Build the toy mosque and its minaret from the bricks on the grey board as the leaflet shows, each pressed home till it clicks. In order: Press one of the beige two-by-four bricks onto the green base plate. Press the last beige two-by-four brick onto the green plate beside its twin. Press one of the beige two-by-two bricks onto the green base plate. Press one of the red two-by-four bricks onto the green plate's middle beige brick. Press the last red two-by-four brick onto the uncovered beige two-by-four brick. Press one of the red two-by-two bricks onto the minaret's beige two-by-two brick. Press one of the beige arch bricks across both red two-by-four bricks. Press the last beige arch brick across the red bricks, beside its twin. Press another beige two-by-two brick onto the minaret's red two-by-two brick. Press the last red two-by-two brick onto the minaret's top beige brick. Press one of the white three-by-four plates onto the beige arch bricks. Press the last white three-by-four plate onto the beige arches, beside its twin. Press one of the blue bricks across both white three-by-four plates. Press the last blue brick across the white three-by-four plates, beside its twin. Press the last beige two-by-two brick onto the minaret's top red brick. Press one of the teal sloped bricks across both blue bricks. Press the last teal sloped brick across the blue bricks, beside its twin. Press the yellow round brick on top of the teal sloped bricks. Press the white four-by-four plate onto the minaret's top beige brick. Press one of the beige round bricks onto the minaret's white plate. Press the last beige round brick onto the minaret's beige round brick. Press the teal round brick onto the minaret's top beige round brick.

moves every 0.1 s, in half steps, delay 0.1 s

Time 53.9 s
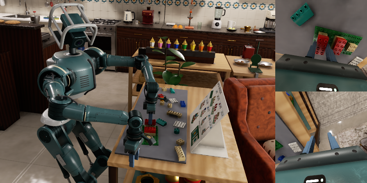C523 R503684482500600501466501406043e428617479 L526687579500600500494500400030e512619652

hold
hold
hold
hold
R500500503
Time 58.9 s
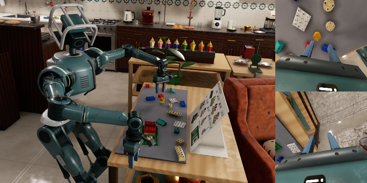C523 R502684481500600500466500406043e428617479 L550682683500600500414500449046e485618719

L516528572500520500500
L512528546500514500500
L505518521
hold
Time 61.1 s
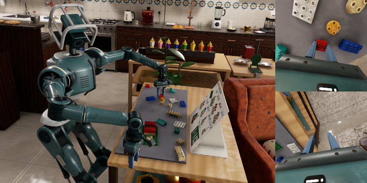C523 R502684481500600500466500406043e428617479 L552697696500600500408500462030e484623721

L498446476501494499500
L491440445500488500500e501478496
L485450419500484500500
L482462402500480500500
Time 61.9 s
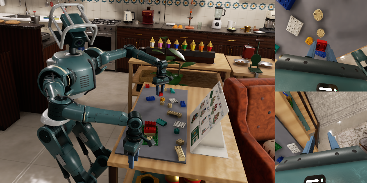C523 R502684481500600500466500406043e428617479 L547680666500600500418500442030e489618716

L480486395500476500500e540482450
L480488395500476500500
L480490395499478501500
L482490396499478501500
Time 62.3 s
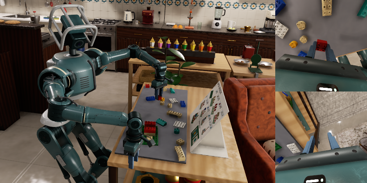C523 R502684481500600500466500406043e428618479 L542678643500600501430500429030e498615706

L480492395500476500500
L479494393500476500500
L480496395499478499500
L480498395499478499500
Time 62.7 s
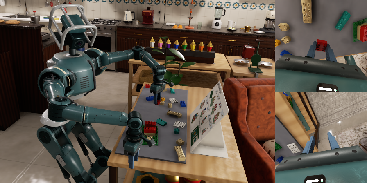C523 R502684481500600500466500406043e428618479 L538676621500600501443500418030e506613691

L481498393500478500500
L481498393500478500500
L480500395499476499500
L480502395499476499500e506494408
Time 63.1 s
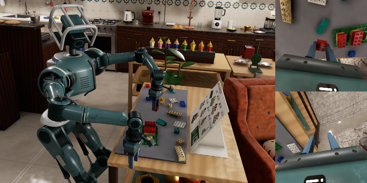C523 R502684481500600500466500406043e428618479 L534675598500600501457501410030e511613671

L480504395500478500500
L481506393500478500500
L482510396500478500500
L480512395499478499500
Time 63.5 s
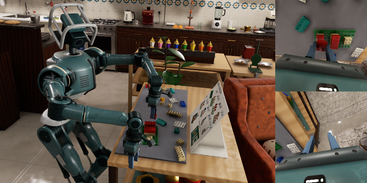C523 R502684481500600500466500406043e428617479 L530677575500600501473501404030e511613650

L480516395499478499500
L483522400499478499500
L484528412499482499500
L490536440499488499500
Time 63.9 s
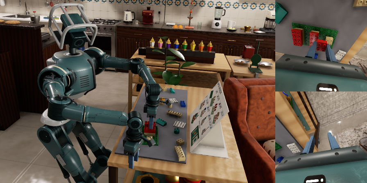C523 R502684481500600500466500406043e428617479 L525681553500600500489500401030e505617627

L496538472500494500500
L501526490
hold
L500500500499500499500
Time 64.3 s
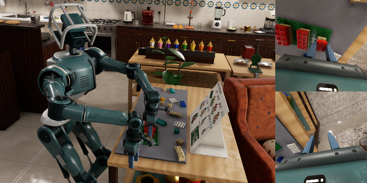C523 R502684481500600500466500406043e428617479 L524687547500600500493500400030e499622617

hold
hold
L500512500
L500522500501500499500
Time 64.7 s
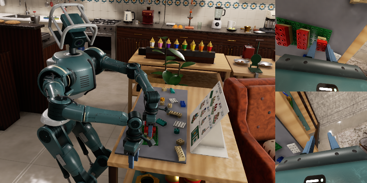C523 R502684481500600500466500406043e428617479 L524687547500600500493500400030e500622618

L497520503
L496506504
L496502502
L498500496
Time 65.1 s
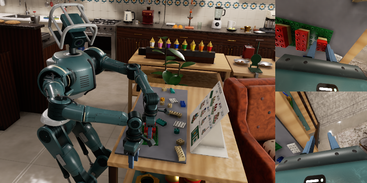C523 R502684481500600500466500406043e428617479 L524689547501600500493500400030e500624618

L501500496
L503504500
L503516503
L500528503
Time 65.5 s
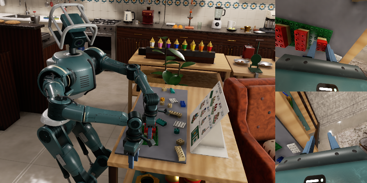C523 R502684481500600500466500406043e428617479 L524690547501600500493500400030e499624617

L500528503
hold
hold
L501512501
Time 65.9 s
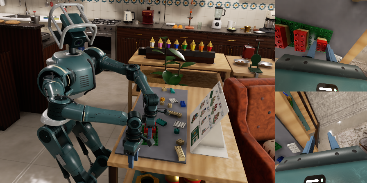C523 R502684481500600500466500406043e428617479 L524691547501600500493500400030e499624617

L500502500501500501513
L500500500
hold
hold
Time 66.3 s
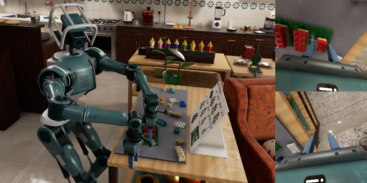C523 R502684481500600500466500406043e428617479 L524691547500600500493500400043e499625617

L500494500
L501466501
L503438506500498500500
L514434526500490500500
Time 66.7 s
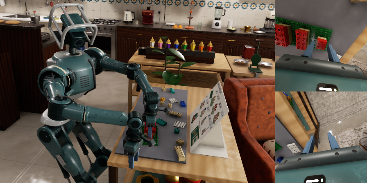C523 R502684481500600500466500406043e428617479 L524686547501600500494500400043e499623617

L528452550500478500540
L543474572500470500540
L549492586500464500540
L550502590500462500540
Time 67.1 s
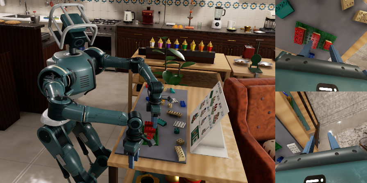C523 R502684481500600500466500406043e428617479 L531677559501600500511500401062e505616628

L550504590500462500540
L550506590501462501534
L553508593501462501500
L552508591500462500500
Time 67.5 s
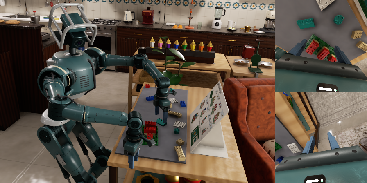C523 R502684481500600500466500406043e428617479 L542678578501600500538500408098e511615645

L552508591500462500500
L550510590500462500500
L552512588500462500500
L552514588500462500500
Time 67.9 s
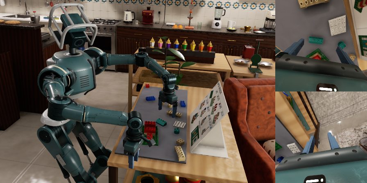C523 R502684481500600500466500406043e428617479 L553680598501600500563499422110e512616659

L552518588501462501500
L549522589501464501500
L546524583500466500500
L535526562500474500500
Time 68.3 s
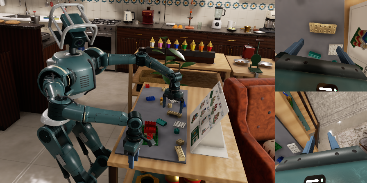C523 R502684481500600500466500406043e428617479 L564684617500600500582500443110e512618669

L523526540500482500500
L511518518
L503506506501498499500
hold
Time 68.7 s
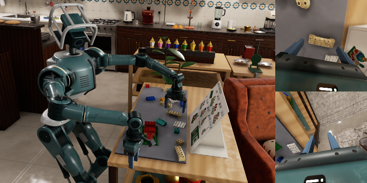C523 R502684481500600500466500406043e428617479 L568688624500600499588500452110e511621673

hold
hold
hold
L501518499
L504536498
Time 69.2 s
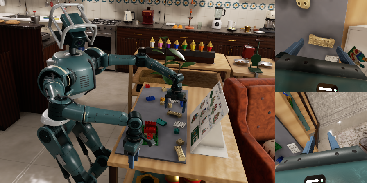C523 R502684481500600500466500406043e428617479 L568688624500600500588500452110e511621673

L503542500500498500500
L503530500
L500518500500500500500
L500506500
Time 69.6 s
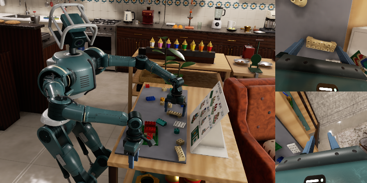C523 R502684481500600500466500406043e428617479 L569696624500600500588500453110e512625671

hold
L500500500500500500475
hold
hold
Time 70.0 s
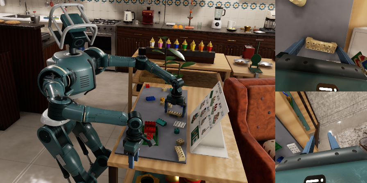C523 R502684481500600500466500406043e428617479 L569696624500600500588500453104e512625671

hold
hold
hold
L497496497500502500500
L488472486500508500500e501474501
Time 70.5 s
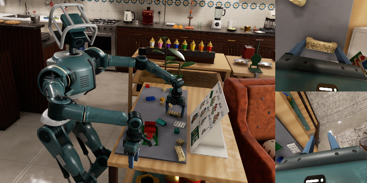C523 R502684481500600500466500406043e428617479 L569696624500600500588500452094e512625671

L476450473500518500500e500464506
L460444455500528500500
L448456444500534500500
L444466437500538500500
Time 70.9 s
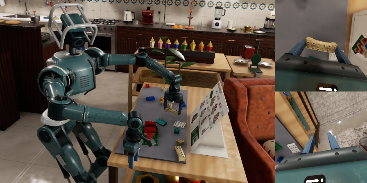C523 R502684481500600500466500406043e428617479 L562687617501600500579500439094e512619672

L444474437499538501500
L445478436499540501500
L445482439500538500500
L444484437500538500500
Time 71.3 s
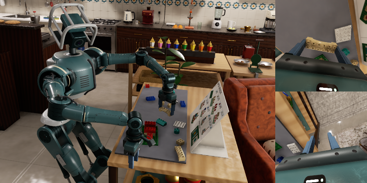C523 R502684481500600500466500406043e428617479 L550682603500600500559500419094e512616668

L445488439499538501500
L446492437499540501500
L445494436500540500500
L444494437500538500500
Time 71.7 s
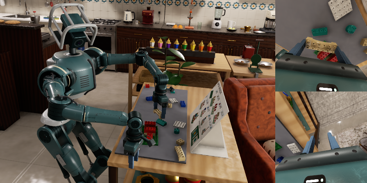C523 R502684481500600500466500406043e428617479 L538679590500600500533500406094e512614661

L444496437500538500500
L447502440499536501500
L451508444499534501500
L460514455500528500500
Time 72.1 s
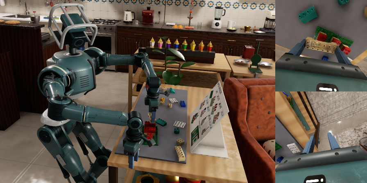C523 R502684481500600500466500406043e428617479 L527679577500600500506500400094e512614651

L472518469500520500500
L487514485500510500500
hold
hold
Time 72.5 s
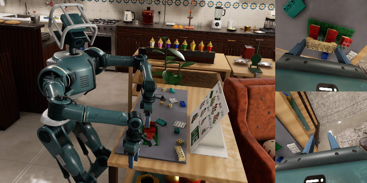C523 R502684481500600500466500406043e428617479 L522682571500600500494500400094e511616645

hold
L501512499
L504522498500500497500
L501518501
L497506503
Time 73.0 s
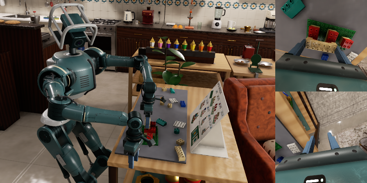C523 R502684481500600500466500406043e428617479 L522684571501600500494500400094e511617645

L497504500
L498500496
L500500497
L503502500
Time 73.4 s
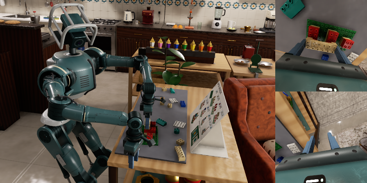C523 R502684481500600500466500406043e428617479 L522685571501600500494500400094e511617645

L504516501
L501528501
L501528501
hold
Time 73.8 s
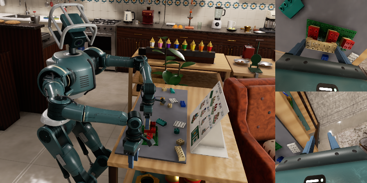C523 R502684481500600500466500406043e428617479 L522685571501600500494500400094e511618644

hold
L501514501
L500502500500500500513
L500500500
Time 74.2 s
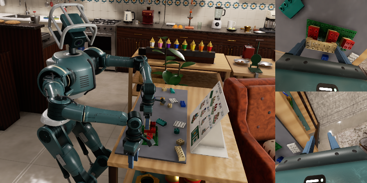C523 R502684481500600500466500406043e428617479 L522685571501600500494500400095e511618644

hold
hold
L500496500
L500478500
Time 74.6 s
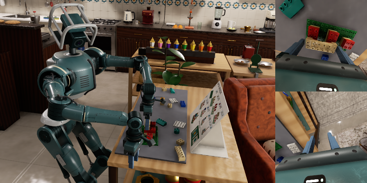C523 R502684481500600500466500406043e428617479 L522685571501600500494500400107e511618644

L500460500
L503456500499500501500
L501466501500500503500e499476499
L501480501
